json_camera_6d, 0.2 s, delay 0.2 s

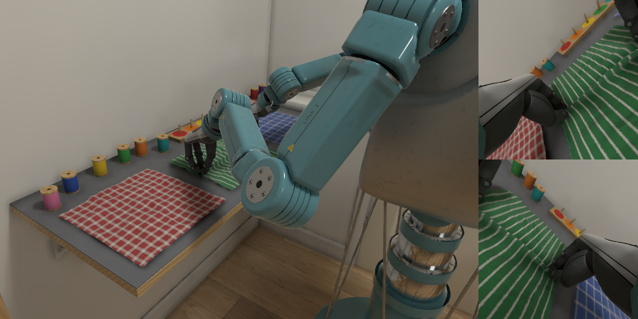R 19 -50 1049, -3 88 47, -81 -30 51, 0, tips 15 36 123, 21 47 124, 3 46 123. L -98 22 904, -3 88 47, 80 30 -51, 0, tips 16 -35 124, 21 -49 125, 4 -44 124. Base. Camera 461, 3 -88 -47
{"right": {"position": [0.019, -0.050, 1.049], "rotation": [-0.589, 0.360, -0.723, -0.807, -0.296, 0.511], "gripper": 0.000, "thumb": [0.015, 0.036, 0.123], "index": [0.021, 0.047, 0.124], "middle": [0.003, 0.046, 0.123]}, "left": {"position": [-0.098, 0.022, 0.904], "rotation": [0.594, -0.362, 0.718, 0.804, 0.298, -0.515], "gripper": 0.000, "thumb": [0.016, -0.035, 0.124], "index": [0.021, -0.049, 0.125], "middle": [0.004, -0.044, 0.124]}, "base": [0.000, 0.000, 0.000]}

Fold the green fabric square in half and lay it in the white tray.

{"right": {"position": [0.019, -0.055, 1.048], "rotation": [-0.590, 0.361, -0.722, -0.807, -0.297, 0.511], "gripper": 0.000, "thumb": [0.020, 0.071, 0.106], "index": [0.017, 0.023, 0.111], "middle": [0.005, 0.036, 0.118]}, "left": {"position": [-0.099, 0.018, 0.903], "rotation": [0.595, -0.362, 0.718, 0.804, 0.298, -0.515], "gripper": 0.000, "thumb": [0.020, -0.072, 0.106], "index": [0.017, -0.024, 0.111], "middle": [0.006, -0.034, 0.118]}, "base": [0.000, 0.000, 0.000]}
